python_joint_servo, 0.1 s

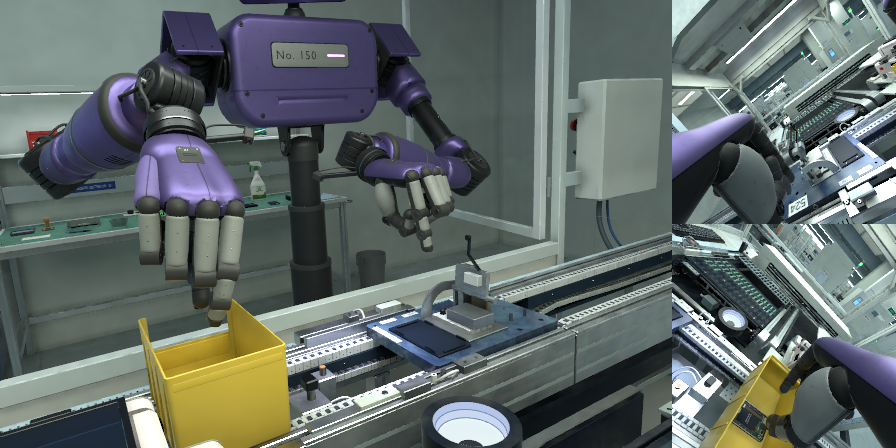R joints 40 49 -32 97 38 -75 24, 848 -558 171, 1 -13 -99, 100 0 1, 29, tips 26 44 217, 26 121 220, 11 76 129, -17 71 115, -37 69 104. L joints 42 9 -75 107 -22 -97 76, 718 -55 146, 47 4 -88, -88 -8 -47, 0, tips 37 -77 140, 30 -84 218, 11 -76 130, -17 -70 116, -39 -68 104. Torso joints 639. Camera 1510 -704 397, -86 47 -19, 49 87 -7
right.servo_j([0.697, 0.858, -0.561, 1.689, 0.655, -1.308, 0.421])
right.gripper.move(0.029)
right.move_thumb(0.026, 0.044, 0.217)
right.move_index(0.026, 0.121, 0.220)
right.move_middle(0.011, 0.076, 0.129)
right.move_ring(-0.017, 0.071, 0.115)
right.move_little(-0.037, 0.069, 0.104)
left.servo_j([0.741, 0.151, -1.313, 1.867, -0.384, -1.687, 1.324])
left.gripper.move(0.000)
left.move_thumb(0.037, -0.077, 0.140)
left.move_index(0.030, -0.084, 0.218)
left.move_middle(0.011, -0.076, 0.130)
left.move_ring(-0.017, -0.070, 0.116)
left.move_little(-0.039, -0.068, 0.104)
torso.move(0.639)

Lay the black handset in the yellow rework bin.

right.servo_j([0.763, 0.869, -0.567, 1.698, 0.702, -1.376, 0.411])
right.move_thumb(0.026, 0.043, 0.217)
right.move_index(0.026, 0.120, 0.220)
right.move_middle(0.011, 0.076, 0.130)
left.move_little(-0.038, -0.068, 0.104)
